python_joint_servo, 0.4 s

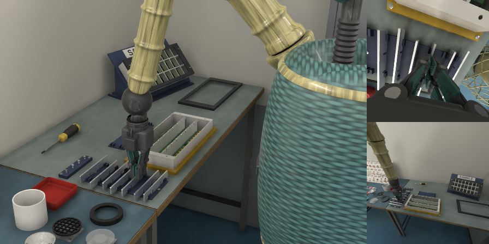R joints 142 2 2 130 -10 -13 -67, 556 -213 37, 0 0 -100, -98 22 0, 3. Torso joints 592. Base. Camera 185 1008 790, 17 -89 -42, -98 -20 2
arm.servo_j([2.483, 0.027, 0.033, 2.267, -0.175, -0.221, -1.168])
arm.gripper.move(0.003)
torso.move(0.592)
base.move(0.000, 0.000, 0.000)

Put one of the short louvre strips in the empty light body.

arm.servo_j([2.552, 0.050, 0.036, 2.278, -0.204, -0.281, -1.196])
arm.gripper.move(0.000)
